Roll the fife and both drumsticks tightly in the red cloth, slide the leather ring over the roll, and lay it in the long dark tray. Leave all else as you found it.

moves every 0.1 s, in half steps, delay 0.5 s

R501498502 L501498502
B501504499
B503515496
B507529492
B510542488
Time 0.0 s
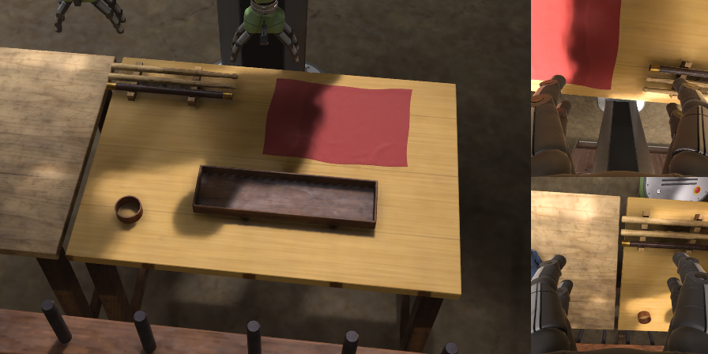C556 R389837594500600500600500497126t518426647i518574647m482574647r482426647e434801651 L494847579500600500400500503126t518574647i518426647m482426647r482574647e532801644

R516494499 B513552485
B514558484
B514559484
L496500501 B513556484
B512549486
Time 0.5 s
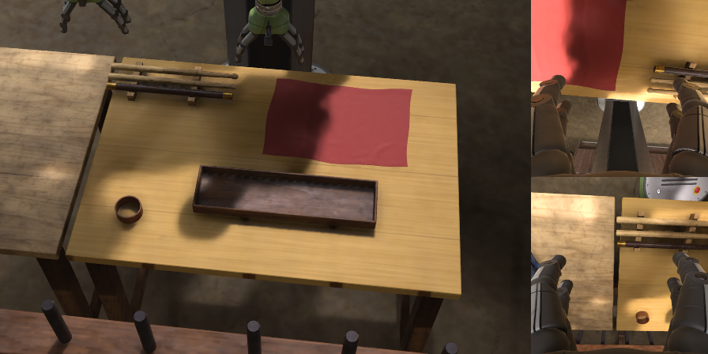C556 R396838594501600500600499495126t518426647i518574647m482574647r482426647e444801649 L501847577501600500400501505126t518574647i518426647m482426647r482574647e542801641

B509538489
B506524493
B502510497
hold
hold
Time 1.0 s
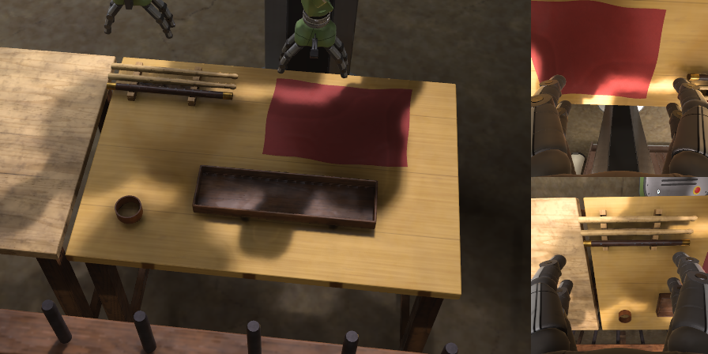C556 R423837591500600500599500489126t518426647i518574647m482574647r482426647e472801643 L526847567500600500401500511126t518574647i518426647m482426647r482574647e569801629

hold
hold
hold
R509502501499494503500t500503500i500498500m500498500r500502500 L518504496500492500500t500497500i500503500m500503500r500497500 B500500500
R504510507499488503500t500508500i500492500m500492500r500508500 L524506496500482500500t500492500i500509500m500509500r500491500
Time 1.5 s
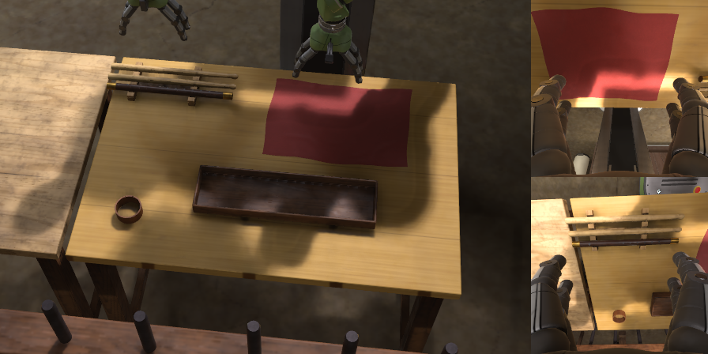C556 R427838590500600500599500488126t518426647i518574647m482574647r482426647e477801642 L530847566500600500401500512126t518574647i518426647m482426647r482574647e574801627

R501518510497480503500t500512500i500488500m500488500r500512500 L534510495500472500500t500488500i500512500m500512500r500488500
R500524513497474503500t500511500i500489500m500489500r500511500 L544512492500466500500t500489500i500511500m500511500r500489500
R502526512497472503500t500508500i500489500m500489500r500511500 L549516490500462500500t500492500i500511500m500511500r500489500
R506526511497472505500t500506500i500489500m500489500r500511500 L551518487500460500500t500494500i500511500m500511500r500489500
R506526511497472505500t500504500i500489500m500489500r500511500 L552518487500460500500t500495500i500511500m500511500r500489500
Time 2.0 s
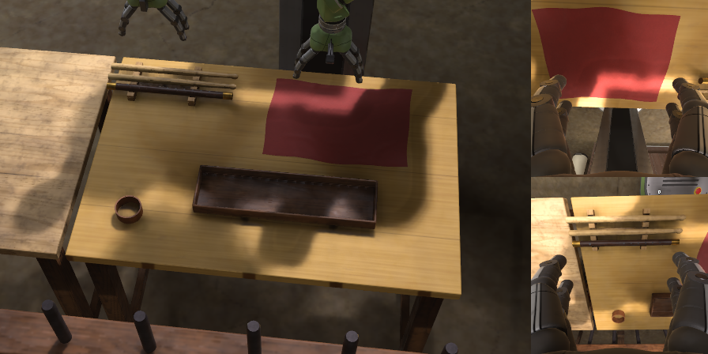C556 R428838590499600500600501492125t518430647i518571647m482571647r482429647e478802643 L533848565500600500400500506125t518571647i518430647m482430647r482570647e575801627

R503498501500500500500t500505500i500489500m500489500r500511500 L503500501500500500500t500495500i500511500m500511500r500489500
Rt500507500i500489500m500489500r500511500 Lt500493500i500511500m500511500r500489500
Rt500508500i500489500m500489500r500511500 Lt500492500i500511500m500511500r500489500
Rt500509500i500489500m500489500r500511500 Lt500491500i500512500m500512500r500488500
Rt500509500i500488500m500488500r500512500 L501498502t500491500i500512500m500512500r500488500
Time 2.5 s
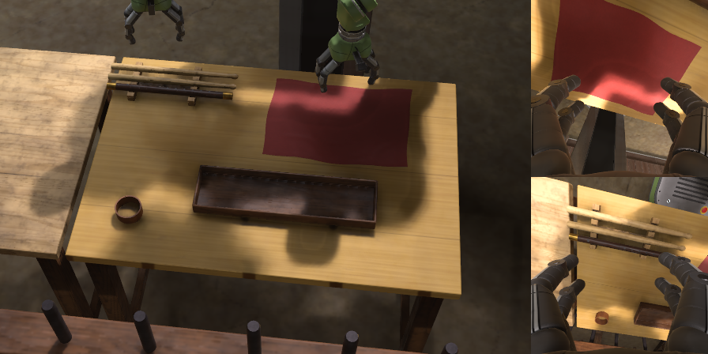C556 R428845593496600497599504517093t518443647i518553647m482553647r482447647e482807647 L545852562499600501404500472093t518557647i518447647m482447647r482553647e578805629

Rt500509500i500488500m500488500r500512500 Lt500491500i500512500m500512500r500488500
Rt500508500i500488500m500488500r500512500 Lt500492500i500512500m500512500r500488500
Rt500510500i500488500m500488500r500512500 Lt500489500i500512500m500512500r500488500
Rt500512499i500494499m500494499r500506499 Lt500488500i500507500m500507500r500493500
Rt500512500i500495500m500495500r500505500 Lt500488500i500506500m500506500r500494500
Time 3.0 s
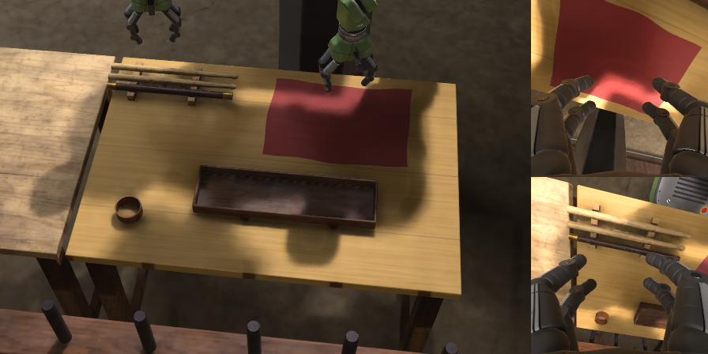C556 R427844593497600497599503512066t518455647i518537647m482537647r482463647e481807646 L542851563500600501402500479065t518545647i518464647m482464647r482536647e578804629

Rt500512500 Lt500487500i500504500m500504500r500496500
Rt500508498i500484495m500484495r500516495 Lt500495498i500510497m500510497r500490497
Rt500502500i500499500m500499500r500501500 Lt500483494i500526489m500526489r500474489
Rt500502500i500501500m500501500r500499500 Lt500498500i500502500m500502500r500498500
Rt500501501 Lt500489497i500511496m500511496r500489496
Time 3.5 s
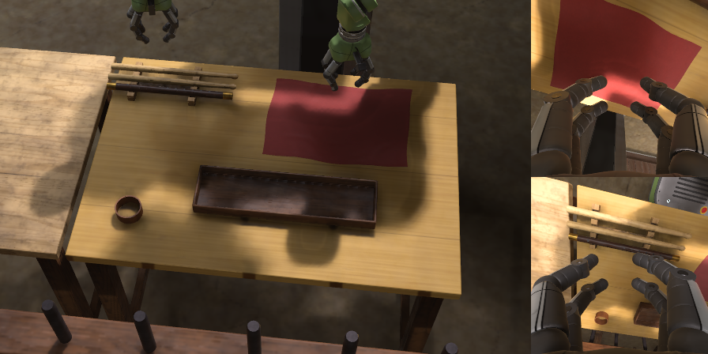C556 R427844593497600497599503512036t518471647i518523647m482523647r482477647e481807646 L542851563500600501402500479035t518529647i518478647m482478647r482522647e578804629

Re497514497 Lt500505503i500486505m500488504r500512504e500498500
R501502502500498500500 L504500501500498500500m500490503r500510503
R502512499500492500500 L516504499500488500500
R503526497500484500500 L532508494500476500500
R507542496500474500500 L547516489500464500500
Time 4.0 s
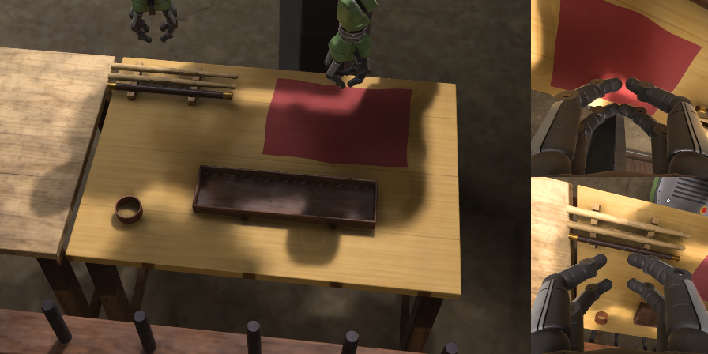C556 R428844593497600497599503512025t518479647i518520646m482520646r482480646e481807646 L542851563500600501402500479008t518516645i518491643m482491644r482509644e578804629

R506550494501468502500 L559520487500454500500
R506554494501464502500 L564520485500450500500
R505552496500462500500 L564520485500450500500
R505546503502458499500 L564520485499450498500
R505540509502454499500 L564520485499450498500
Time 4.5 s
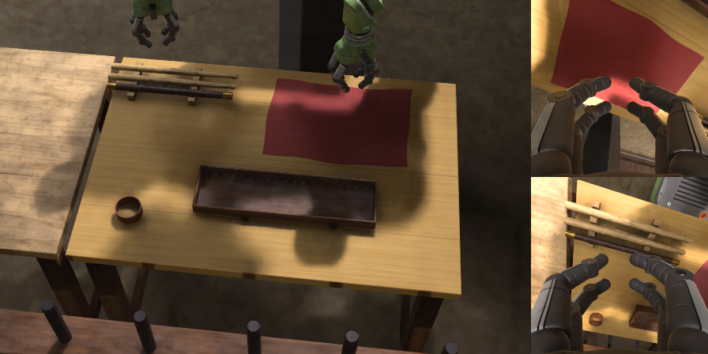C556 R428849592498600497597503523025t518479647i518520646m482520646r482480646e481811646 L548853561500600501407500464022t518519647i518482646m482481647r482519647e579805630

R504536513500450500500 L564520485499450498500
R503534514500448500500 L563520485499452498500
R503532514501448502500 L563520485499452498500
R503530516499452503500 L564522485499450498500
R504528520495458504500 L564522485499450498500
